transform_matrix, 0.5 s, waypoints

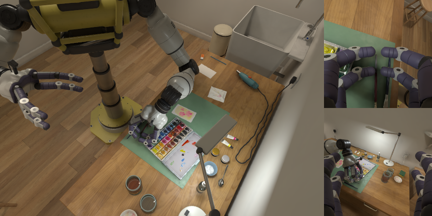R 615 -101 447, 50 84 -20, 86 -46 21, 202, tips 29 -117 235, 29 116 235, -29 116 235, -29 -116 235. L 643 174 37, 20 -61 -76, -62 -69 39, 13, tips 29 19 211, 29 -19 211, -29 -20 210, -29 19 210. Camera 1162 164 1085, -54 16 -82, 24 97 3
right matrix: -0.089 0.862 0.500 0.615 0.280 -0.460 0.843 -0.101 0.956 0.214 -0.200 0.447; gripper: 0.202; thumb: 0.029 -0.117 0.235; index: 0.029 0.116 0.235; middle: -0.029 0.116 0.235; ring: -0.029 -0.116 0.235
left matrix: 0.761 -0.617 0.202 0.643 -0.394 -0.686 -0.612 0.174 0.516 0.386 -0.765 0.037; gripper: 0.013; thumb: 0.029 0.019 0.211; index: 0.029 -0.019 0.211; middle: -0.029 -0.020 0.210; ring: -0.029 0.019 0.210

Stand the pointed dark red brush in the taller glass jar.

right matrix: -0.089 0.862 0.500 0.615 0.280 -0.460 0.843 -0.101 0.956 0.215 -0.200 0.447
left matrix: 0.674 -0.660 0.332 0.641 -0.488 -0.735 -0.470 0.172 0.555 0.154 -0.818 0.030; gripper: 0.012; middle: -0.029 -0.019 0.210; ring: -0.029 0.019 0.211
